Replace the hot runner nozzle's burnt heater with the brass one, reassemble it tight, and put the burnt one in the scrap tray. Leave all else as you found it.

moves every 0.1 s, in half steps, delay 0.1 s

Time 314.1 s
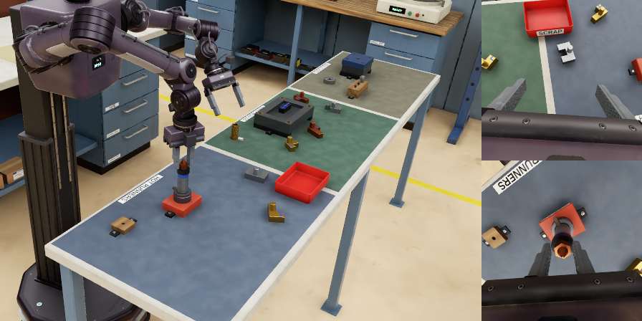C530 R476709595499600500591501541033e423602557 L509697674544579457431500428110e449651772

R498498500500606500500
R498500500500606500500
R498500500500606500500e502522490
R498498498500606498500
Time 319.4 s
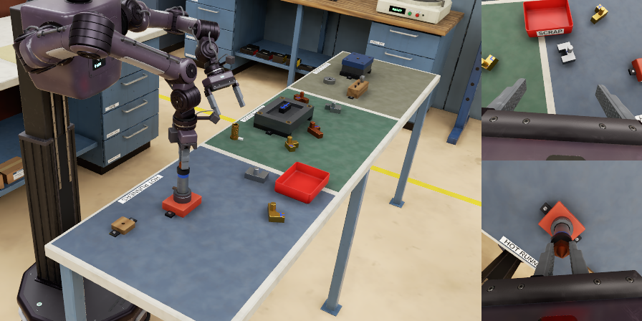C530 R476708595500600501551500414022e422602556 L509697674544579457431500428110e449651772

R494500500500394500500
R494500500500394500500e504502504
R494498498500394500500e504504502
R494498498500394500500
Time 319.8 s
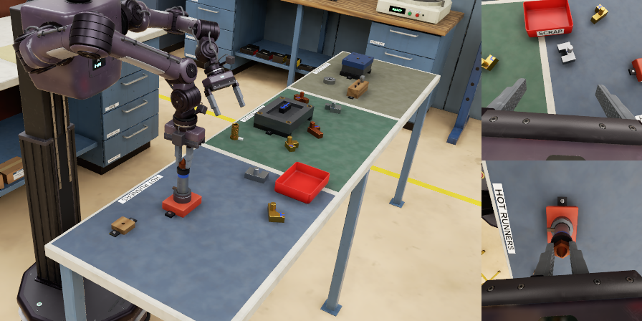C530 R476708595500600500597500477022e422602556 L509697674544579457431500428110e449651772

R496498498500394500500
R496498498500394500500
R496498498500418500500
R496500498500460500500
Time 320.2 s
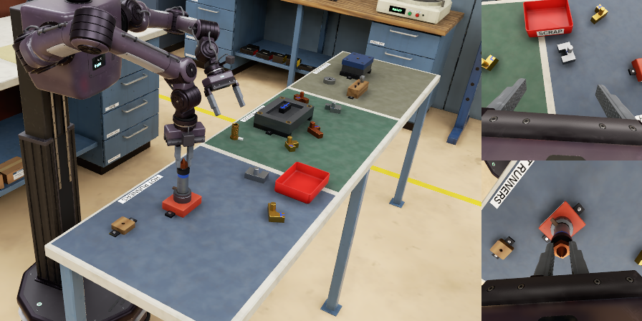C530 R476708595499600500585500552022e423598559 L509697674544579457431500428110e449651772

hold
hold
R496500498500500500511
hold
hold
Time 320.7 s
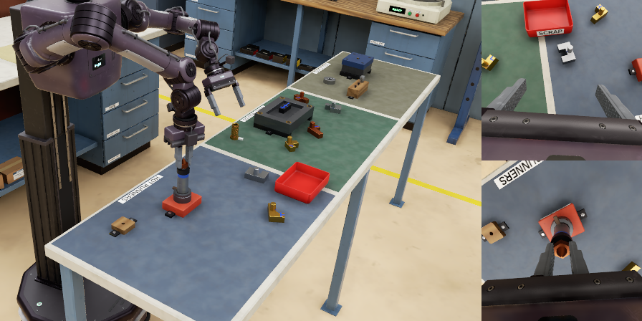C530 R476708595499600500579500561022e423598560 L509697674544579457431500428110e449651772

hold
hold
R498498500
R498498500500508500500
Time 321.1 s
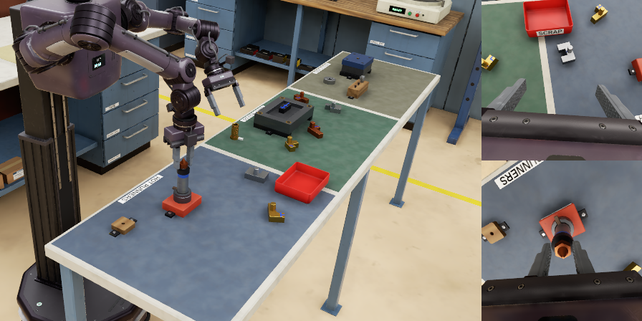C530 R476708595499600500580501561033e423598560 L509697674544579457431500428110e449651772

R498498500500544500500
R498498500500584500500
R498498498500602500500
R498500498500606498500
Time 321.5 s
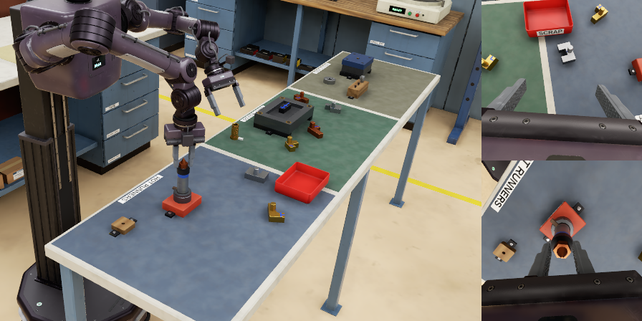C530 R476708595499600500599501512033e423602557 L509697674544579457431500428110e449651772

R496500498500608498500e500522488
R496498498500606500500
R498498500500606500500
R498500500500606500500
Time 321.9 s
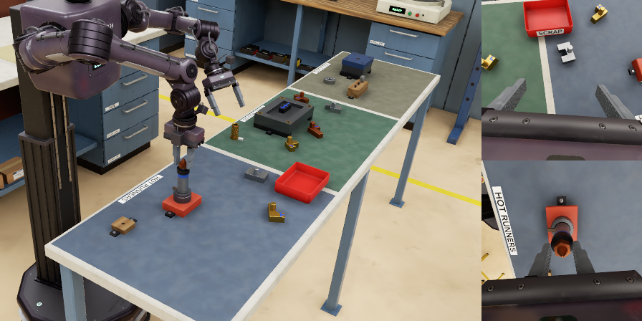C530 R476708595500600500577500437033e422607553 L509697674544579457431500428110e449651772

R498500500500606500500
R496498498500606500500
R496498498500606500500e502520494
R498500498500606500500
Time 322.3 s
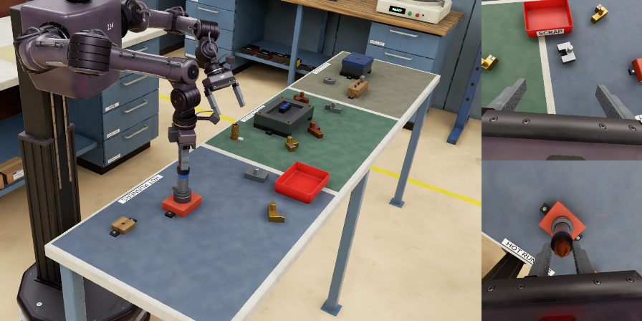C530 R476708595500600500508500400033e422612551 L509697674544579457431500428110e449651772

R498500500500606500500e502510498
R496500500500606500500e504498504
R498498500500606500500
R498498500500606500500e504500504
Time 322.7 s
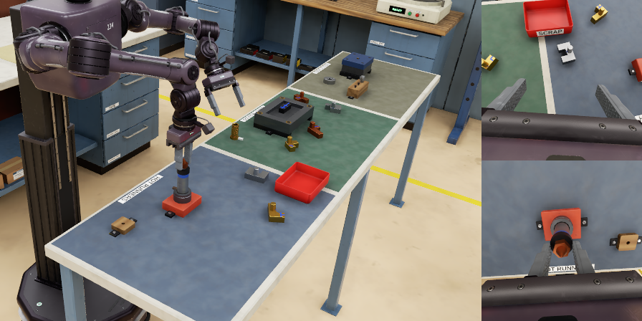C530 R476708595500600500434500425033e422614550 L509697674544579457431500428110e449651772

R496500498500606500500e504496506
R496498498498606500500e504500504
R496498498500606500500e504500504
R498498500500606500500
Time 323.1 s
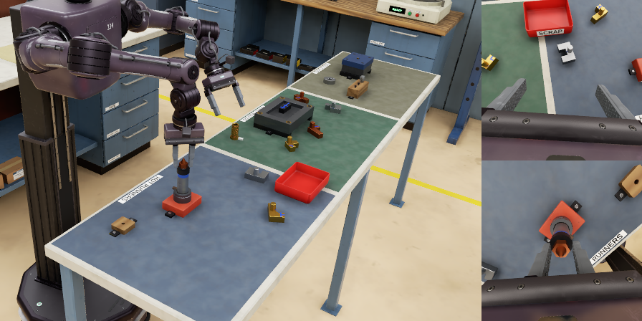C530 R476708595500600500400500496033e422613551 L509697674544579457431500428110e449651772

R498498500500606500500e504504502
R496500498500606500500e504496506
R496500498500606500500e504500504
R498498500500606500500e504496504
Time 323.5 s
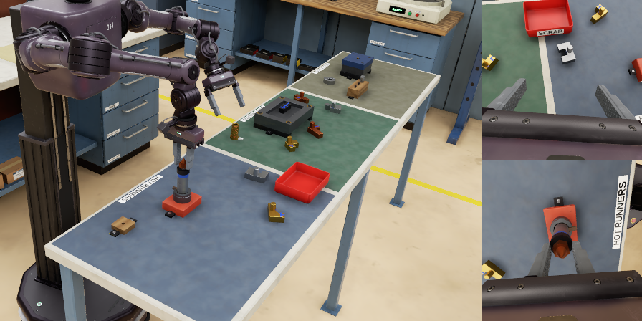C530 R476708595500600499428500569033e422613551 L509697674544579457431500428110e449651772

R498498500500606500500
R498498500500598500500e502506500
R496500498500562500500
hold
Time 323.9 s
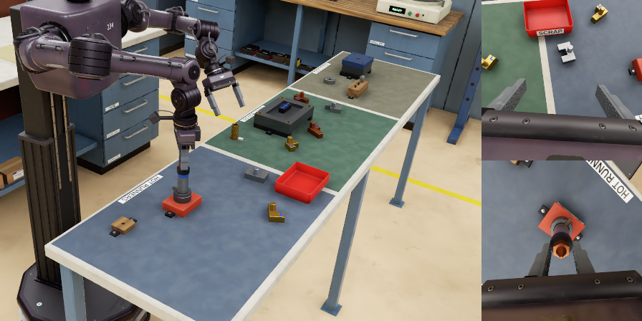C530 R476708595499600500486500599033e423614551 L509697674544579457431500428110e449651772

hold
hold
R498500500500500500467
hold
hold
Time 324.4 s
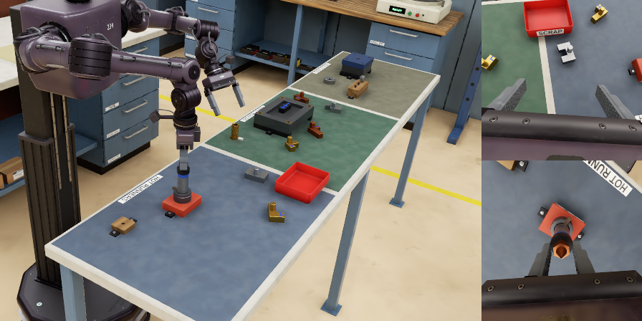C530 R476708595499600499488500599033e423614551 L509697674544579457431500428110e449651772

R496498498
hold
hold
R496498500500476498500e500488504
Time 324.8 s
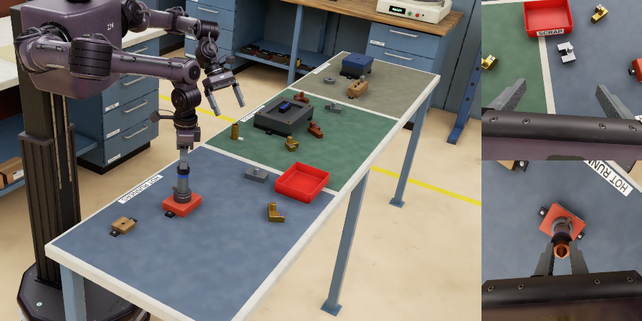C530 R476708595499600499488501599022e423614551 L509697674544579457431500428110e449651772

R496498500500432500500
R496498500500404500500
R496498500500396500500
R496498500500394500500e504476514
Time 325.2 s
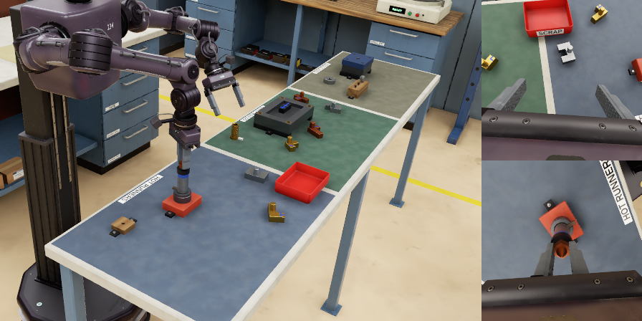C530 R476708595500600499432501573022e423610552 L509697674544579457431500428110e449651772

R496498500500392500500
R496498500500394500500
R496498500500394500500e502478514
R496498500500394500500
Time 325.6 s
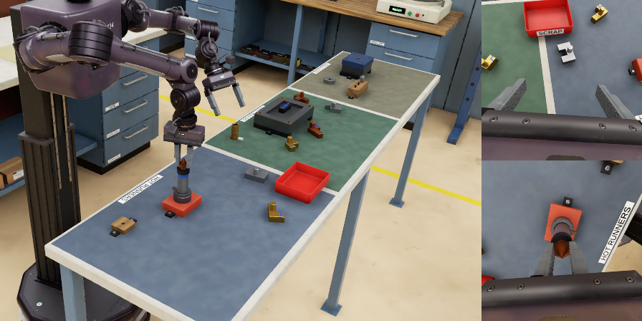C530 R476708595501600499400501501022e422605555 L509697674544579457431500428110e449651772

R496498500500394500500
R496498500500394500500e504494508
R496498500500394500500e502500502
R496498500500394500500e502504500
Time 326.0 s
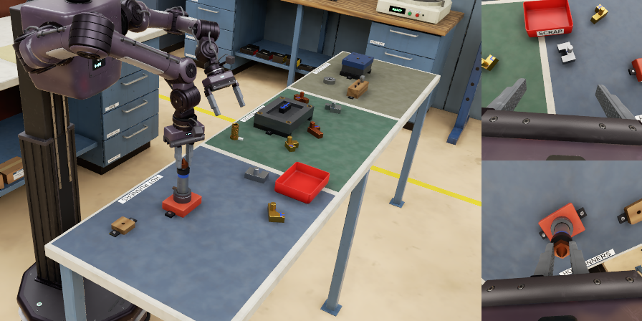C530 R476708595501600500430501429022e422602556 L509697674544579457431500428110e449651772

R496498500500392500500e504504502
R494498500500394500500e504504502
R494498500500394500500e504502502
R494498500500394500500e504504502
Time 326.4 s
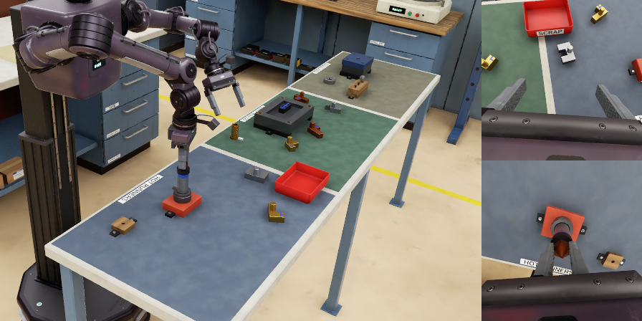C530 R476708595501600500504500400022e422602556 L509697674544579457431500428110e449651772

R494498500500394500500e504504502
R494498500500394500500e504504502
R494496500500394500500
R494494500500394500500e504500504
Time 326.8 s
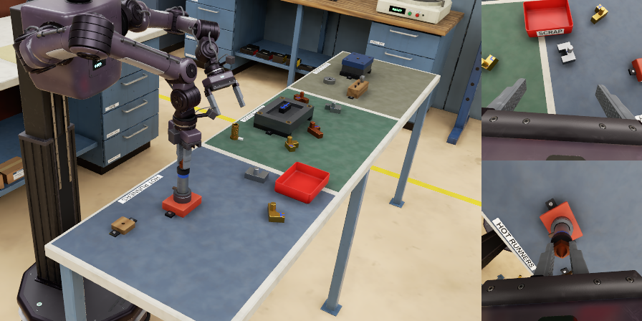C530 R476708595500600501574500433022e422602556 L509697674544579457431500428110e449651772

R494494500500392500500
R494492500500394500500e502502502
R496492500500394500500e504498506
R496492500500418500500
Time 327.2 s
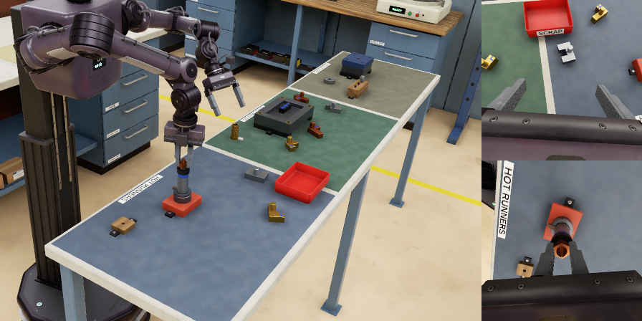C530 R476708595499600501600501508022e422602557 L509698674544579457431500428110e449651772

R496492498500460500500
R496498498500490500500
hold
hold
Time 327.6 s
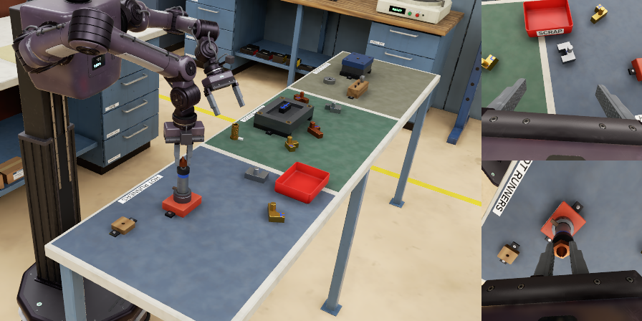C530 R476707595499600500597501525022e422600557 L509697674544579457431500428110e449651772

hold
R496480500500502500500
R492464496500508500500
R482468486500526500500
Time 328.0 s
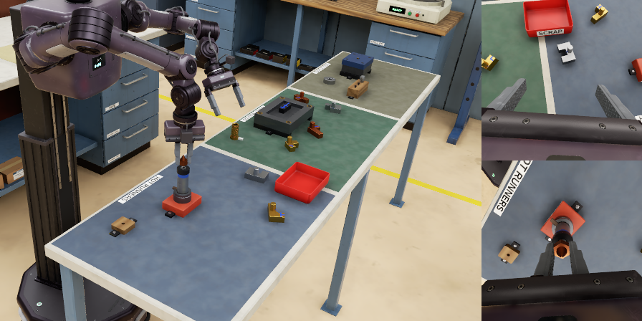C530 R476704595499600500597501523022e421598557 L509697674544579457431500428110e449651772

R470484478500544500500
R460498467500564500500
R453506461500576500500
R449512457500582500500
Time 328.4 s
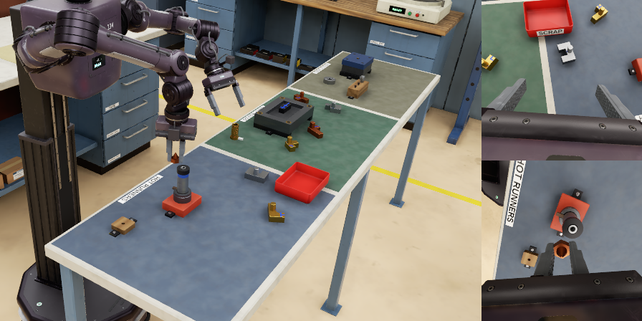C530 R468702588499600501597501478022e413601549 L509697674544579457431500428110e449651772

R449516457498584500500e457522459
R447518459498586500500e457522463
R447520459498586500500e455524465
R449522459500586500500e451530465
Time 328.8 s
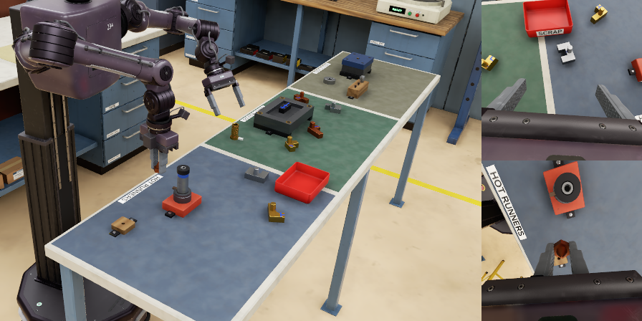C530 R457707579500600500564500423022e402606540 L509697674544579457431500428110e449651772

R449524457500586500500e448530469
R447526457500586500500e448532473
R449530459500584500500e448532475
R451538461500582500500e452542479
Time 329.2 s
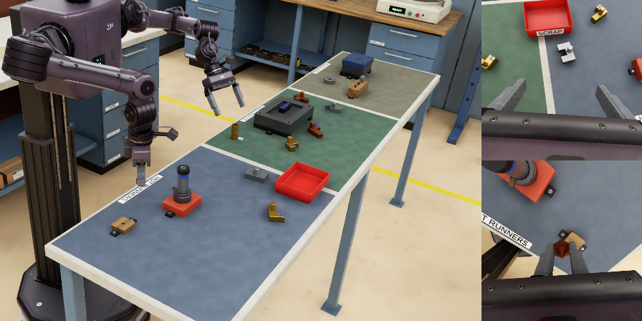C530 R446713570500600500504500400022e389613533 L509697674544579457431500428110e449651772

R453544465498576500500e450550479
R462548471498562500500e464550485
R470550478500548500500e476544492
R482544486500528500500e490534496
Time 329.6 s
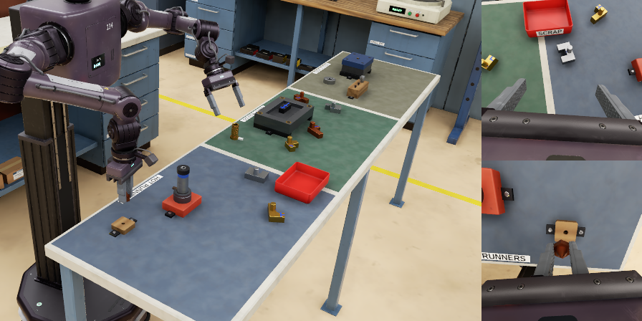C530 R437724563500600500457500410022e380624530 L509697674545579457431500428110e449651772

R492534494500512500500e500526498
R498518500
hold
hold
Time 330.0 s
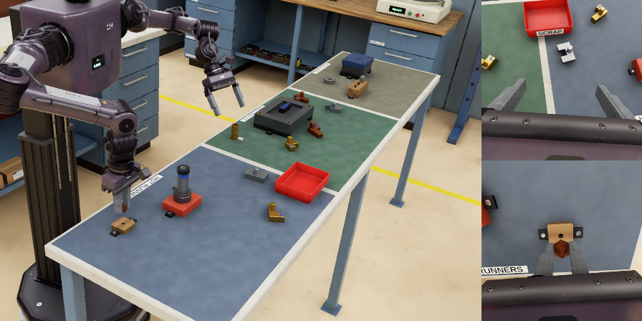C530 R437729562500600500452500412022e380627529 L509697674544579457431500428110e449651772

R498498500500500500500
R498502500
R498520502
R500538502e516526500
R502542502e514528500
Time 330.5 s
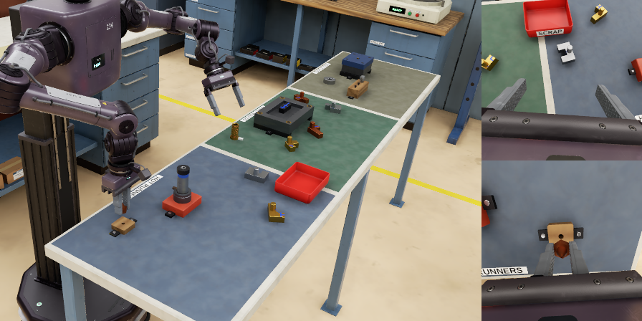C530 R437732563499600500452500412022e381630529 L509697674544579457431500428110e449651772

R498536500e514516500
R498526500
R498516500
R498506502
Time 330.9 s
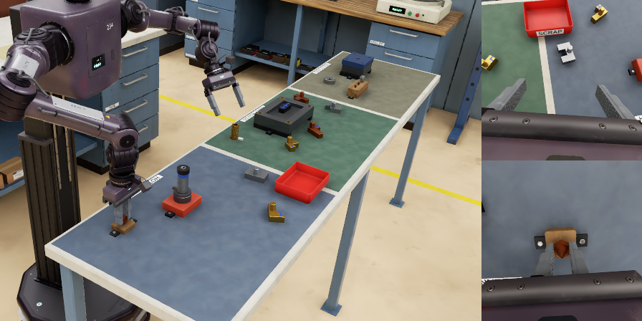C530 R437739563499600500452500412022e383632529 L509697674544579457431500428110e449651772

hold
hold
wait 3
R500498502
hold
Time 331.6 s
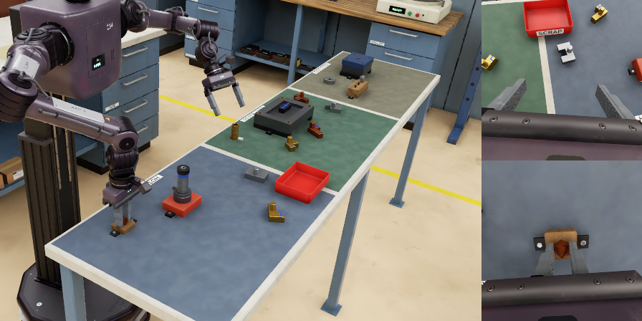C530 R437740563499600500452500412022e383632529 L509697674544579457431500428110e449651772

hold
hold
R498498500500500500528
hold
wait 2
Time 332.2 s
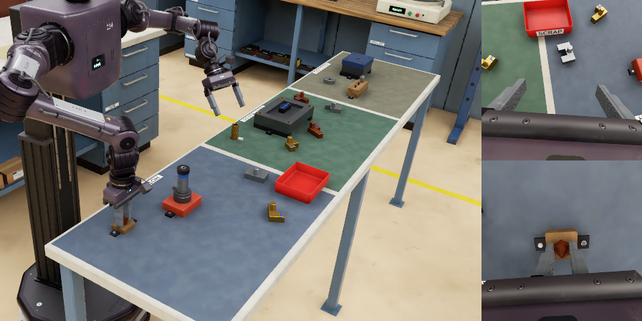C530 R437740563499600500452500412023e383632529 L509697674544579457431500428110e449651772

hold
hold
hold
hold
R498488500
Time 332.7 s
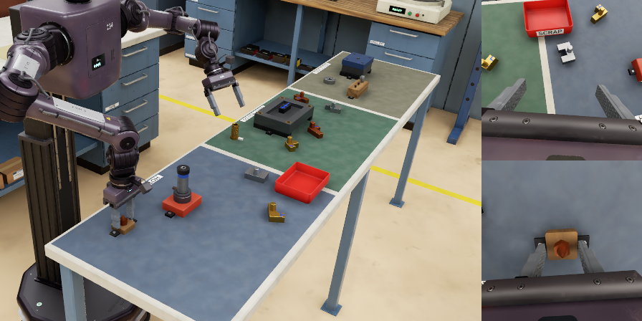C530 R437740563499600500452500412050e383632529 L509697674544579457431500428110e449651772

R498468500
R500444502500504500500
R502422506500508500500
R514414514500520500500
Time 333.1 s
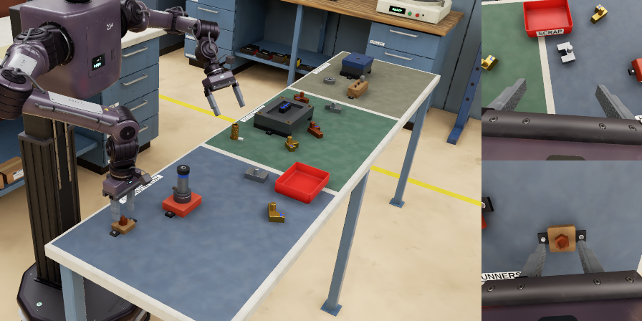C530 R437728563500600500450500414050e380629529 L509697674544579457431500428110e449651772

R530418524500540500500e526470504
R541430535500558500500e550466511
R547446541500566500500e564460517
R547460543500568500500e566458521
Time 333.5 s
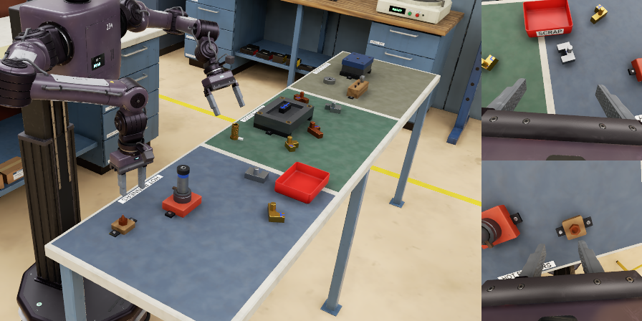C530 R446713570500600500420500440050e388622531 L509697674544579457431500428110e449651772

R547470543500568500500e566458525
R545476543500570500500e568462531
R545478541500570500500e564468533
R547482541500570500500e562484533
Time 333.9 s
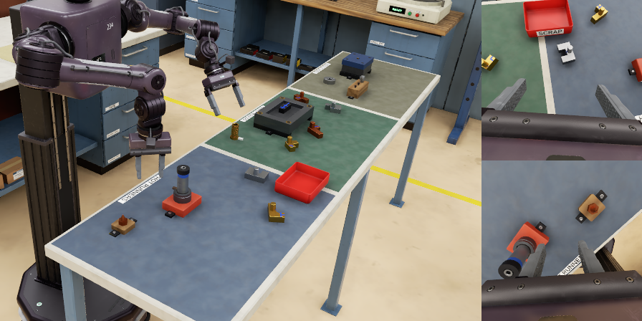C530 R457707579500600500401500488050e402613537 L509697674545579457431500428110e449651772

R547484541500570500500e557484535
R547486541500570500500e555480539
R547488541500570500500e553490537
R545492541500568498500e551506535
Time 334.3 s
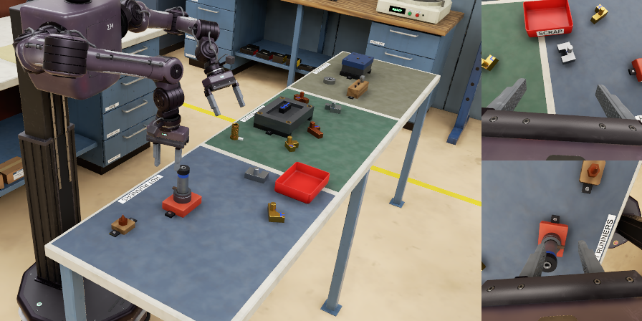C530 R468704588499600500408500540050e414610545 L509697674544579457431500428110e449651772

R543500539500566498500e547508535
R534514531500552500500e541500535
R518532516502530500500e530506524
R506540506500514498500e518514512
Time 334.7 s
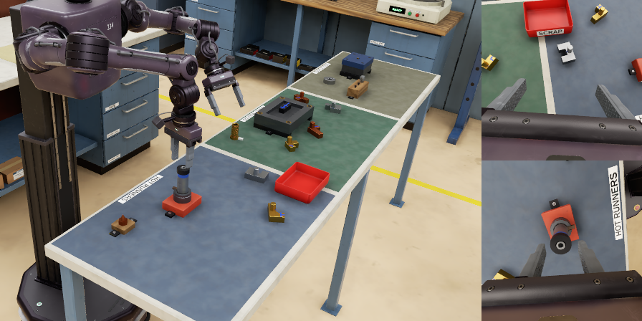C530 R476708595499600500430500571050e422611551 L509697674544579457431500428110e449651772

R500534500500504498500e512516506
R498520498
R496508498
hold
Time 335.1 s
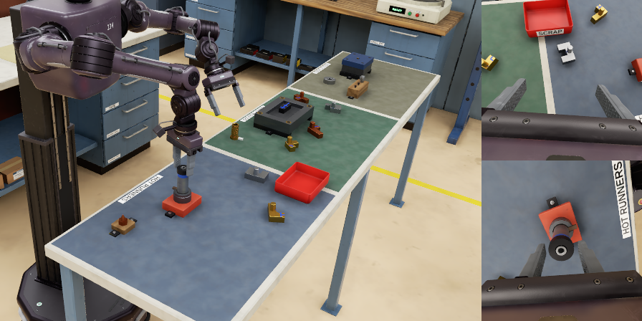C530 R476713595500600500431500572050e424613552 L509697674544579457431500428110e449651772

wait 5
R498500498
hold
R496498498
R496498498
R498498498500500500460
R498500498500500500460
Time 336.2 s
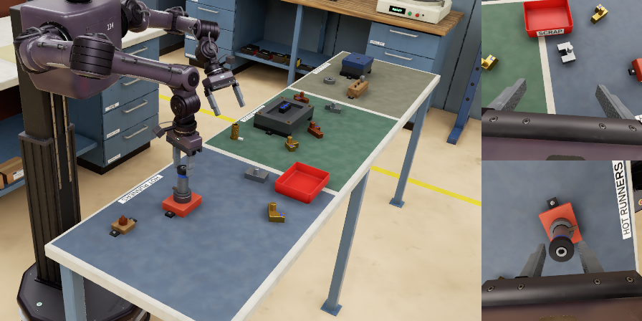C530 R476713595500600500431500572050e423613552 L509697674544579457431500428110e449651772

R496500500500500500460
hold
hold
R498498500500500500462
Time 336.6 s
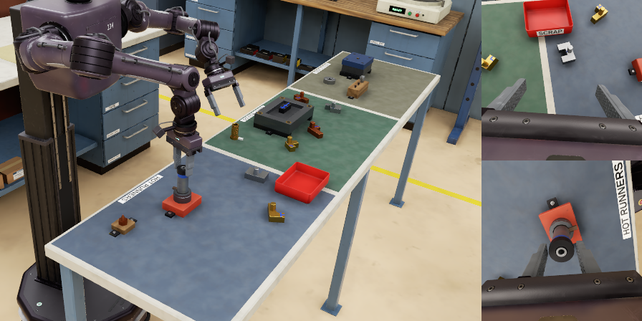C530 R476713595500600500431500572037e423613552 L509697674544579457431500428110e449651772

R496498500500496500500
R496498500500476500500
R496498500500452500500
R496498500500426500500
